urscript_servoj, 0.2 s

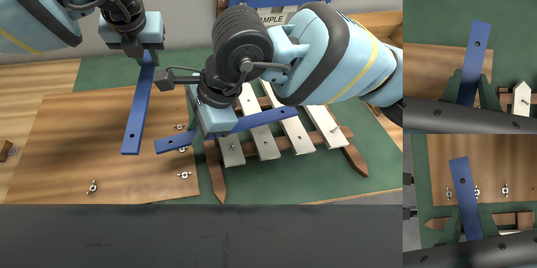R joints 109 22 -76 116 -90 85 -16, 388 16 908, -9 31 -95, 95 30 0, 29. L joints 119 32 -79 101 -107 93 67, 574 132 954, 34 0 -94, 0 -100 0, 29. Torso joints 363. Base. Head 0 60. Camera 196 1 1247, 50 0 -87, 0 -100 0
servoj([1.9058, 0.3837, -1.3339, 2.0160, -1.5790, 1.4779, -0.2714]) # right
rq_move(188) # right
servoj([2.0854, 0.5586, -1.3861, 1.7696, -1.8664, 1.6215, 1.1725]) # left
rq_move(187) # left
set_torso([0.363])
set_base([0.000, 0.000, 0.0000])
set_head([0.0013, 1.0488])

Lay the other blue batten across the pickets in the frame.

servoj([1.9065, 0.3842, -1.3334, 2.0189, -1.5791, 1.4785, -0.2692]) # right
rq_move(252) # right
servoj([2.0864, 0.5584, -1.3860, 1.7714, -1.8655, 1.6235, 1.1746]) # left
rq_move(252) # left
set_base([-0.003, -0.028, -0.0375])
